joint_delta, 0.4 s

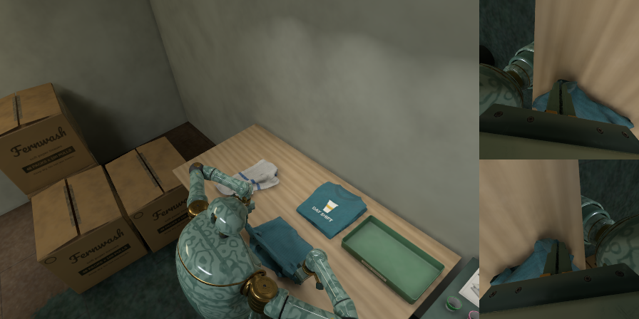R joints 84 63 -87 135 126 -97 11, 304 -198 84, -28 21 -94, -96 -1 29, 2. L joints 96 70 -101 134 126 -92 1, 303 235 83, -29 -20 -94, 96 0 -29, 2. Torso joints 269. Base. Camera -109 -650 1428, 34 66 -67, 81 -57 -14

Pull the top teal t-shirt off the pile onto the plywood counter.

R447472491461379530476501 L441469493462374551481501 B500500500
